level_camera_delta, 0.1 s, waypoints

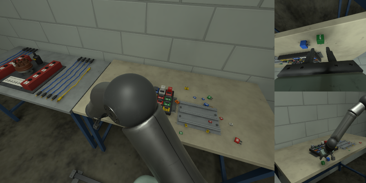R -129 627 447, 26 80 54, -90 0 43, 40. Base. Camera 688, 0 71 70, 100 0 0

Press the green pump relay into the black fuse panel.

R498507499500499500500 B500499500
